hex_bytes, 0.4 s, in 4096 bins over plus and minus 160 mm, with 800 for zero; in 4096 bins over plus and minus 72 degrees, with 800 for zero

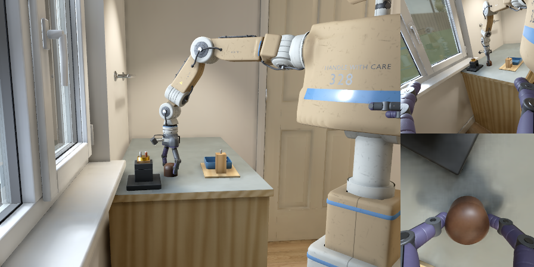R -118 364 1341, 0 100 0, -57 0 82, 48, tips 0 -33 145, 0 32 146. L 381 67 708, -77 7 63, 63 18 75, 126, tips 0 75 146, 0 -74 147. Base. Camera 389, 0 16 99, 100 0 0

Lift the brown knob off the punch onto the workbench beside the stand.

80380576780080080084E800687856800A2089F800800800800800800000800800800800800800800800800
